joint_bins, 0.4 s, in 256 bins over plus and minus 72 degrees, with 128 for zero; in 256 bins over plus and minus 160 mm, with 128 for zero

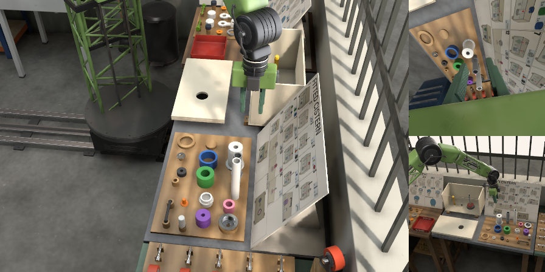R joints 3 54 79 -7 41 -135, 1034 -71 1005, 9 -9 -99, 68 73 0, 38. Torso joints 783. Base. Camera 1702 -682 1819, -58 39 -71, 58 82 -2

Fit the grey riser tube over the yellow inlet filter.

136 140 105 138 147 113 92 128 128 128 128
